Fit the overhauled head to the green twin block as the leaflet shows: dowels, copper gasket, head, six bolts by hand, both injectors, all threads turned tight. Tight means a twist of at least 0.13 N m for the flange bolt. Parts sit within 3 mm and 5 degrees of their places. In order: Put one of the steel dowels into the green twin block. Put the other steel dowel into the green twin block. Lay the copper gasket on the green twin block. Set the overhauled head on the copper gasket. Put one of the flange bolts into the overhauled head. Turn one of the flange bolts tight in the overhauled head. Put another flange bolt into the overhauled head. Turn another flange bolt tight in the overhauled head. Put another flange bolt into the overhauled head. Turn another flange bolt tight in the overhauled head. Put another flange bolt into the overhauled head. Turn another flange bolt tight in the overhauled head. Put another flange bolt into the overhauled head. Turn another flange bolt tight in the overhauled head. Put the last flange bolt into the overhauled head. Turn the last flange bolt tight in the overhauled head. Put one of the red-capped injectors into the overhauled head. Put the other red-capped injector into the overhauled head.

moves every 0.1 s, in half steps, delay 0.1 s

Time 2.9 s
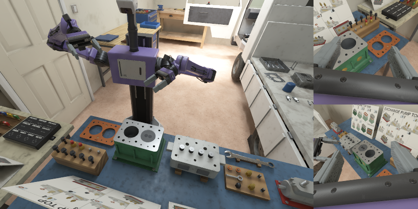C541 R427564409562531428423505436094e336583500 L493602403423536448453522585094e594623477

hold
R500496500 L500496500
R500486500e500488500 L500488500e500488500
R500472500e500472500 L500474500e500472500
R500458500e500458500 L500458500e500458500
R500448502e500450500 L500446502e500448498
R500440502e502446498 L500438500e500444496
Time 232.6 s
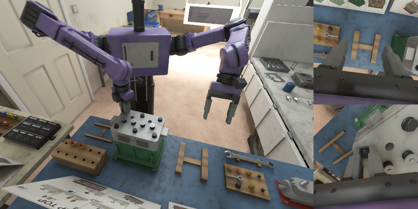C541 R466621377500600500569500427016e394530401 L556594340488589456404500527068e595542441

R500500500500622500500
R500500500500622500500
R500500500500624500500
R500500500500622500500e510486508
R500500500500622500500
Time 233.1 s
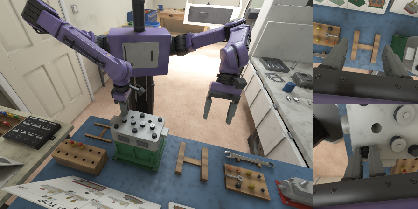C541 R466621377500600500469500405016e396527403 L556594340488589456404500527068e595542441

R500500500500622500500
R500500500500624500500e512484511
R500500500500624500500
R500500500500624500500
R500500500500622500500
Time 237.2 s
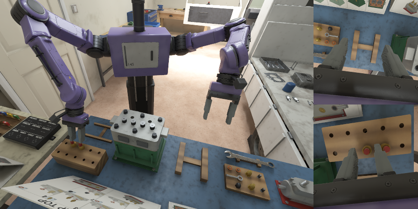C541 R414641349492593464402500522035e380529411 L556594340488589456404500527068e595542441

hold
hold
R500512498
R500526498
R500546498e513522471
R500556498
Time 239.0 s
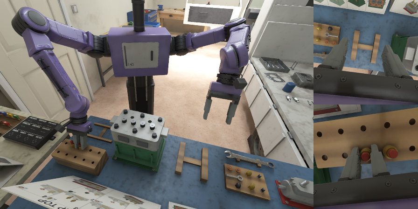C541 R414654349492593464402500521023e382536403 L556594340488589456404500527068e595542441

R500468500
R500438500
R500412500
R500392502
R502382500
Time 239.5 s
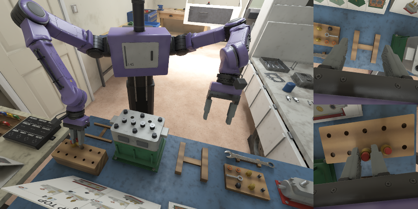C541 R414640348492593464402500521023e380527412 L556594340488589456404500527068e595542441

R506378502
R512376503e491458568
R518376503
R524374505
R538378506
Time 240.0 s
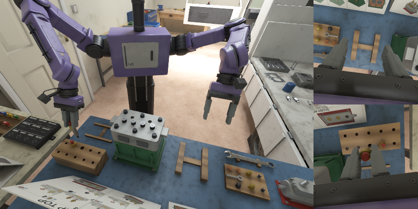C541 R416614349492593464402500521023e378520425 L556594340488589456404500527068e595542441

R556388510
R583416514
R607446519e535490477
R623476521e532506449
R627492521e533516435
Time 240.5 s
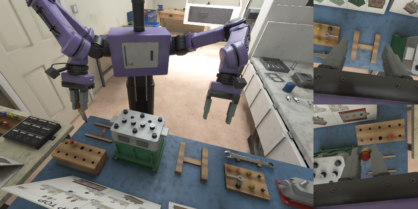C541 R436594353491593464402499522023e384515427 L556594340488589456404500527068e595542441

R627498521e555506440
R627500523
R629500524
R631500526
R631500524
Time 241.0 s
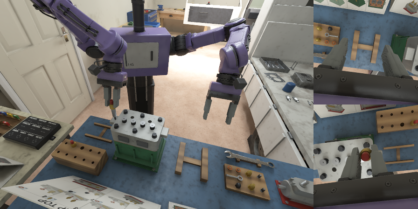C541 R465594357491593464402499522023e401514416 L556594340488589456404500527068e595542441

R629502524500498498500
R623502521
R611502521
R587500516e574506495
R560500513
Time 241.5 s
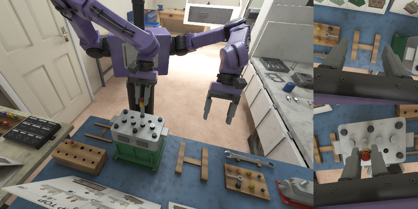C541 R492594362492593464402500521023e423515411 L556594340488589456404500527068e595542441

R530500505
hold
R500498500
hold
hold
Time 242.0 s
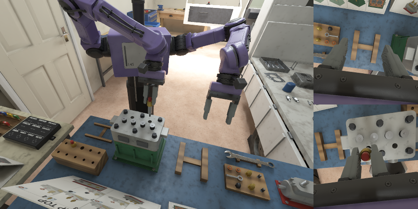C541 R495595362493593464402500521023e426516412 L556594340488589456404500527068e595542441

hold
hold
R498510502
R498524502
R498540502498500502500
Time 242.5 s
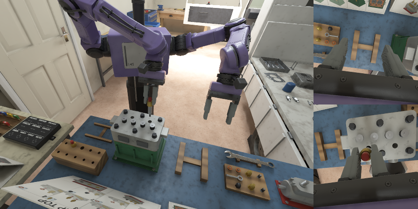C541 R495596363493593464402500521023e426516411 L556594340488589456404500527068e595542441

R500546502
R500546502
R500542502
R500540500
R500542500
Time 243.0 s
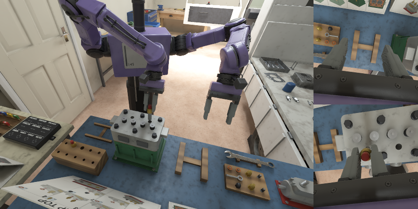C541 R496607363492593463402500521023e429519408 L556594340488589456404500527068e595542441

R500548502
R500552502
R500548502
R500540500
R500528500
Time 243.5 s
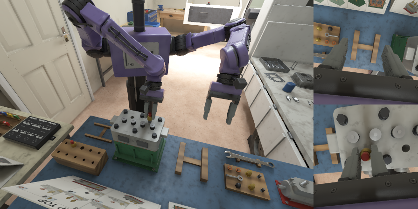C541 R496618363492593463402499521023e432523405 L556594340488589456404500527068e595542441

R500520500
R498512502
hold
hold
R500506500502500500510
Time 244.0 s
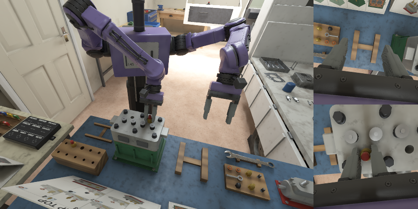C541 R496620363492592463402500521023e432524404 L556594340488589456404500527068e595542441

R500506500502500500509
hold
hold
R500496502
R500484502e500490510
R498470500
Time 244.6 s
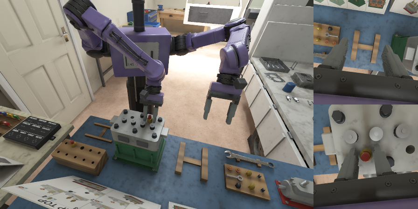C541 R496621363492593464402500521032e432524404 L556594340488589456404500527068e595542441

R498446500
R496428500
R476426497
R448440494
R412464490
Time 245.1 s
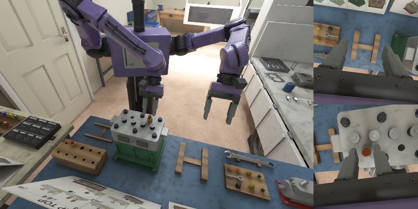C541 R493607363492593463402500521032e425518409 L556594340488589456404500527068e595542441

R389484485
R375498485e399486524
R371502484500500500503e399490528
R371502484
R371500484
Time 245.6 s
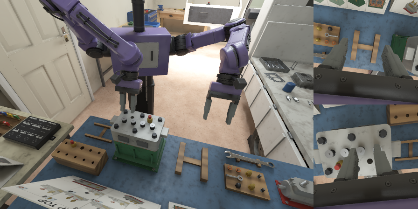C541 R467604359493593463402501521035e402515414 L556594340488589456404500527068e595542441

R371500484
R371500484
R371500482
R371504484
R375516485e400558536
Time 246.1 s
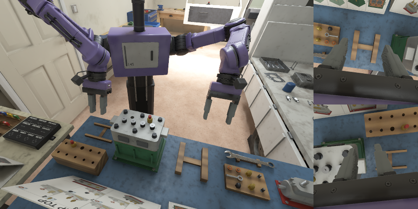C541 R438604356493593463402501520035e378520424 L556594340488589456404500527068e595542441

R381534485e395586524
R397564486e404604508
R412590488e432592501
R432608491e458570494
R446614494
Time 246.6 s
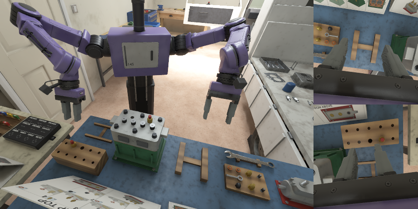C541 R413617353493593464402501520035e359540427 L555594340488589456404500527068e595542441

R454612494500502502500
R458604494
R464582494
R476554497
R488528499
